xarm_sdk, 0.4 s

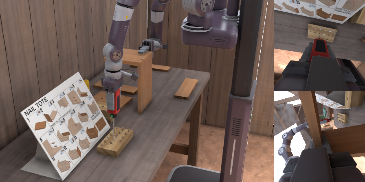R 362 57 1028, 1 100 1, -1 1 -100, 20. L 320 494 964, 1 1 -100, -1 -100 -1, 46. Base. Camera -262 1746 1663, 32 -85 -42, -93 -36 0
right.set_servo_cartesian([361.7, 56.7, 1027.8, -89.6, 0.4, -0.8])
right.set_gripper_position(183)
left.set_servo_cartesian([319.7, 494.2, 964.4, -179.5, -0.7, -0.7])
left.set_gripper_position(417)
base.move(0.0, 0.0, 0.0)

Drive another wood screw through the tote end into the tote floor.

right.set_servo_cartesian([361.5, 56.7, 1027.7, -89.1, -0.3, -0.8])
right.set_gripper_position(0)
left.set_servo_cartesian([319.6, 494.2, 1012.7, -179.5, -0.7, -0.7])
left.set_gripper_position(326)
base.move(0.0, -0.1, 0.0)
